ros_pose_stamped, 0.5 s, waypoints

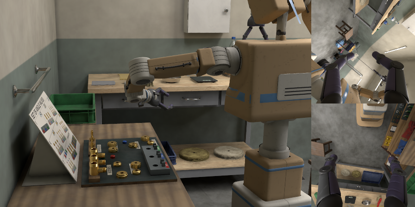R 393 -113 453, 0 0 -100, 0 100 0, 126, tips 0 -74 146, 0 74 147. L 415 337 191, 43 -86 -27, 67 10 74, 45, tips 0 31 146, 0 -30 147. Base. Camera -1324 960 609, 93 -30 -23, -30 -95 1
right_pose: {position: {x: 0.3926, y: -0.1132, z: 0.4527}, orientation: {x: 0.000, y: -1.000, z: 0.001, w: 0.002}}
right_gripper: {position: 0.1261}
right_thumb: {thumb_x: 0.0000, thumb_y: -0.0744, thumb_z: 0.1461}
right_index: {index_x: 0.0000, index_y: 0.0736, index_z: 0.1467}
left_pose: {position: {x: 0.4146, y: 0.3366, z: 0.1909}, orientation: {x: 0.666, y: 0.436, z: -0.073, w: 0.601}}
left_gripper: {position: 0.0448}
left_thumb: {thumb_x: 0.0000, thumb_y: 0.0312, thumb_z: 0.1461}
left_index: {index_x: 0.0000, index_y: -0.0302, index_z: 0.1468}
base: {forward: 0.0000, left: 0.0000, turn_left: 0.000}

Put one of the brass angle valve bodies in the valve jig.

right_pose: {position: {x: 0.3927, y: -0.1136, z: 0.4525}, orientation: {x: 0.000, y: -1.000, z: 0.001, w: 0.001}}
left_pose: {position: {x: 0.3223, y: 0.4676, z: 0.1601}, orientation: {x: 0.547, y: 0.684, z: -0.064, w: 0.477}}
left_thumb: {thumb_x: 0.0000, thumb_y: 0.0306, thumb_z: 0.1463}
left_index: {index_x: 0.0000, index_y: -0.0305, index_z: 0.1471}
base: {forward: 0.0000, left: 0.0001, turn_left: 0.000}
